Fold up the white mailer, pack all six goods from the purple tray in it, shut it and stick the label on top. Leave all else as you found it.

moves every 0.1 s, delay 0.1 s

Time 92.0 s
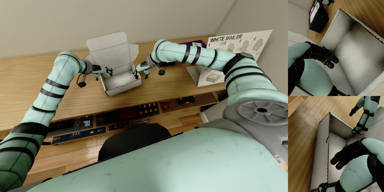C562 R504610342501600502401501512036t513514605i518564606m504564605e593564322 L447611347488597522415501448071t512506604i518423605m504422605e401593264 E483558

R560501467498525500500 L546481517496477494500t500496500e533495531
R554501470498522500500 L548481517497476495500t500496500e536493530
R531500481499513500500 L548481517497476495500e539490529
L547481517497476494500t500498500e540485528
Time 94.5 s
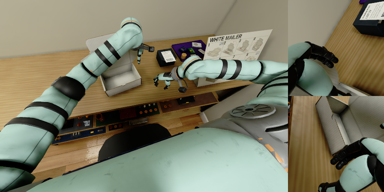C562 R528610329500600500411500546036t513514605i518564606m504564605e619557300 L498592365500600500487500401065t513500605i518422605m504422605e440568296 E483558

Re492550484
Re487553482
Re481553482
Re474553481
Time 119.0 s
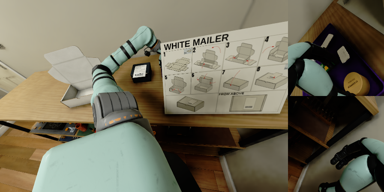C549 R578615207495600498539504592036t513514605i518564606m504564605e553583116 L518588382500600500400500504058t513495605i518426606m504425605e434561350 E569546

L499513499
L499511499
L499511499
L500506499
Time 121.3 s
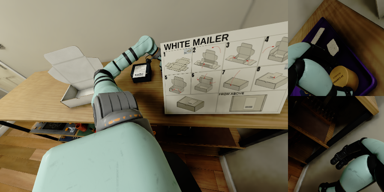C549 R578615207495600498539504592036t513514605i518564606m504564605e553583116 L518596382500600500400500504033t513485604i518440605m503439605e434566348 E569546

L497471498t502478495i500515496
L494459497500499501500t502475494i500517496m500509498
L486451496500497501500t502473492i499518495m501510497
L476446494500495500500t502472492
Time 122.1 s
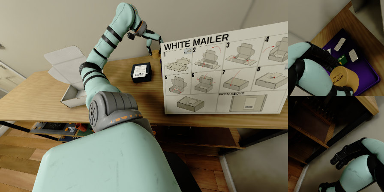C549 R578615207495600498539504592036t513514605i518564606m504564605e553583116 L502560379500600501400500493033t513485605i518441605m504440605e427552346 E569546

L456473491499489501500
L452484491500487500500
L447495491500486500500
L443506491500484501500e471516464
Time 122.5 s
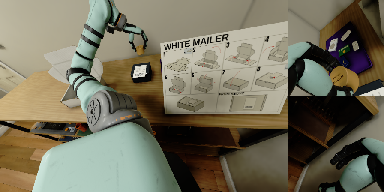C549 R578615207495600498539504592036t513514605i518564606m504564605e553583116 L483551376501600501403501475033t513486605i518441605m504440605e416550337 E569546

L441513490499483501500e473521460
L440516490499482501500e476520457
L439517490500482501500e480520455
L439517490500482500500e485520456
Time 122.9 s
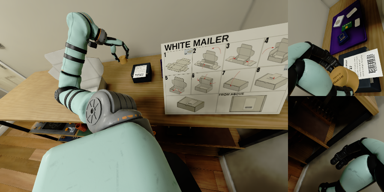C549 R579615207495600498539504592036t513514605i518564606m504564605e553584117 L457558372500600501413500450033t513486605i518441605m504440605e405560320 E569546

L439517490499482500500e489518458
L438517489499482501500e493516462
L438517489500481501500e496516465
L438515489500481501500e499515469
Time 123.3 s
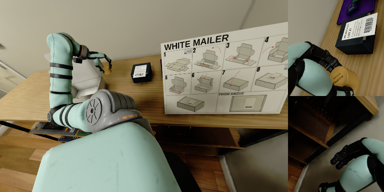C549 R579615207495600498539504592036t513514605i518564606m504564605e553584117 L431566368500600500430501429033t513486605i518441605m504440605e400568301 E569546

L438512489499480501500e500511474
L438509489499478501500e500506479
L437506488500477501500e500504482
L437503488500476501500e500502486
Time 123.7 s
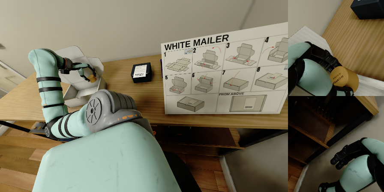C549 R579615207495600498539503592036t513514605i518564606m504564605e553584117 L403572364500600500456500410033t513486605i518441605m504440605e400574290 E569546

L437501487500474501500e499499492
L437499487500473501500e499497494
L442502488500475501500e499497497
L450507490500479501500e501502501
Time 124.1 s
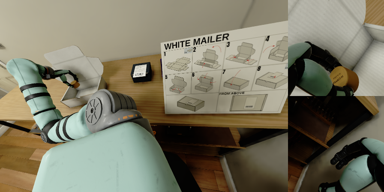C549 R578615207495600498539503592036t513514605i518564606m504564605e553584117 L376573359501600500492500400033t513486605i518441605m504440605e400573286 E569546

L464518492500485501500
L481529495500492501500
L493535498500496501500
L498537499e514528503
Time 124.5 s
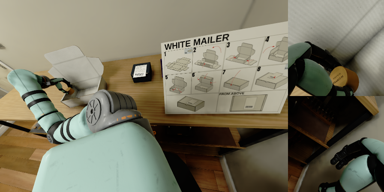C549 R578615207495600498539503592036t513514605i518564606m504564605e553583117 L363583356501600500511500401033t513486605i518441605m504440605e402577286 E569546

L500532499e513524503
L500521500
L500510499
L501503499
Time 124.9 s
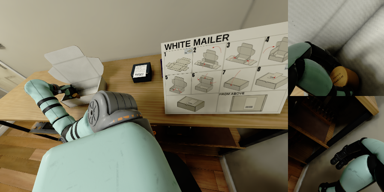C549 R578615207495600498539504592036t513514605i518564606m504564605e553583117 L363596356500600500512500401033t513486605i518441605m504440605e407586287 E569546

hold
Lt504472492
hold
hold
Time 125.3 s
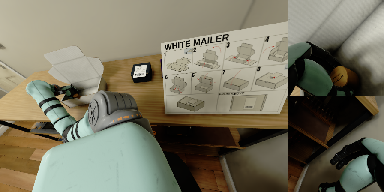C549 R578615207495600498539503592036t513514605i518564606m504564605e553583117 L363597356500600500512500401033t513486605i518441605m504440605e407587287 E569546

hold
L500497500
hold
hold
hold
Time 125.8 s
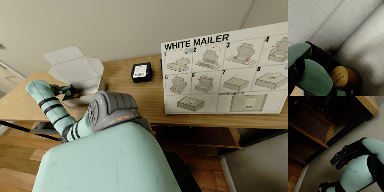C549 R578615207495600498539503592036t513514605i518564606m504564605e553583117 L363596356500600500512500401033t514486605i518441605m504440605e407587287 E569546

L500499499t500485497i499509498m500505499
L500498499t499500500i500501500m500501500
Lt500501500i500499500m500499500
Lt500501500i500499500m500498500
Lt501501500i500498500m500497500
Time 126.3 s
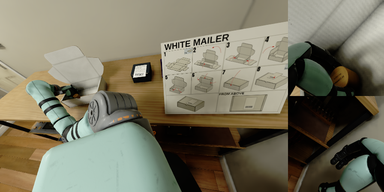C549 R578615207495600498539503592036t513514605i518564606m504564605e553583117 L363597356500600500512500401036t514488605i518440606m504440606e407587287 E569546

Lt500502500i500497500m500497500
Lt500506500i500491500m500492500
L499499500t499510499i500487499m500487499
Lt499513499i500484499m500484499
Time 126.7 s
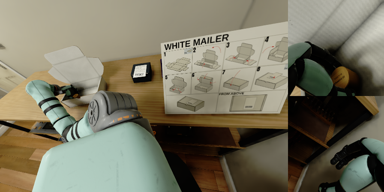C549 R578615207495600498539503592036t513514605i518564606m504564605e553583117 L363596356500600500512500401043t514490605i518435606m504435606e407587287 E569546

L500499500t499509500i500488500
hold
Li500498500
hold
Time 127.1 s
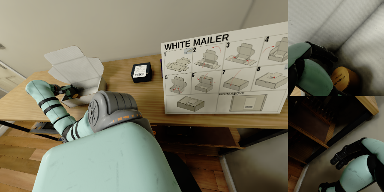C549 R578615207495600498539503592036t513514605i518564606m504564605e553584117 L363596356500600500512500401071t513503605i518419605m504420605e407587287 E569546

L500498500
L500493500
L500486499
L500473499
L501455500e486473500
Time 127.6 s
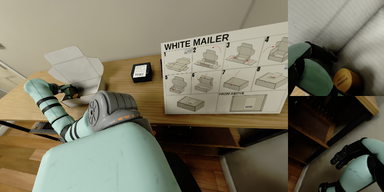C549 R578615207495600498539503592036t513514605i518564606m504564605e553583117 L363594356500600500512500401071t513503605i518419605m504419605e406585287 E569546

L510450501500503500500e485469500
L524460503500508500500e490477496
L541475506500512500500e496490495
L555490508500516500500e500500495
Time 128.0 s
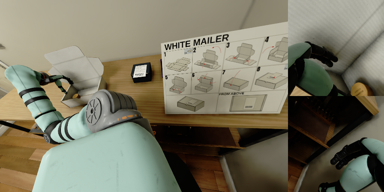C549 R578615207495600498539503592036t513514605i518564606m504564605e553584117 L368575357499600500506500400071t513503605i518419605m504419605e400574286 E569546

L562498509500519499500e502505498
L564500510500519499500e502505502
L565499511500517499500e502505507
L564497512499515498500e501502513
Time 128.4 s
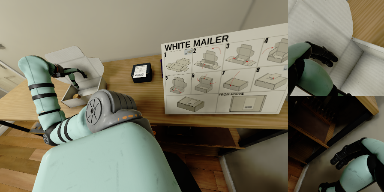C549 R579615207495600498539503592036t513514605i518564606m504564605e553584117 L394573361498600500481500402071t513503605i518419605m504419605e401576285 E569546

L564495514499512498500e500498519
L563494515500509499500e500495523
L563493517500506499500e500491528
L562491518500504498500e501487533
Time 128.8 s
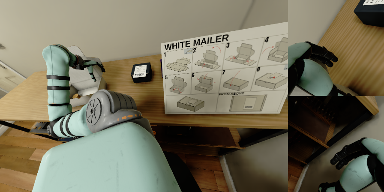C549 R578615207495600498539504592036t513514605i518564606m504564605e553584117 L422571367498600500463499407071t513503605i518419605m504419605e401574293 E569546

L562491519e503485538
L562490520501501499500e507481543
L562490519501502499500e512480546
L562491519501503499500e517480547
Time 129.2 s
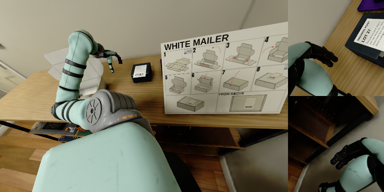C549 R579615207495600498539503592036t513514605i518564606m504564605e553584117 L450568376499600499460499408071t513503605i518419605m504419605e402566309 E569546

L562493519501505499500e522483547
L561497519501509498500e528489545
L560502519501514498500e532495542
L559507519501519499500e535501539
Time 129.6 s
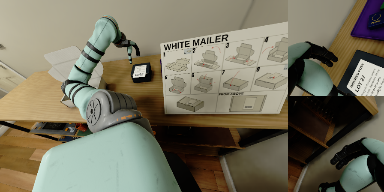C549 R578615207495600498539504592036t513514605i518564606m504564605e553584117 L477566384499600499452498412071t513503605i518419605m504419605e411557330 E569546

L559511519501524499500
L559516518501528499500
L558519518502530498500
L557520518502530498500
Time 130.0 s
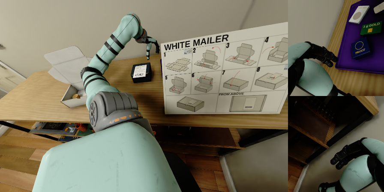C549 R578615207495600498539504592036t513514605i518564606m504564605e553584117 L503572393498600498425497434071t513503605i518419605m504419605e427557346 E569546

L549523515501526498500
L534528511501519498500e530510513
L519523506502511498500
L508510502502505498500
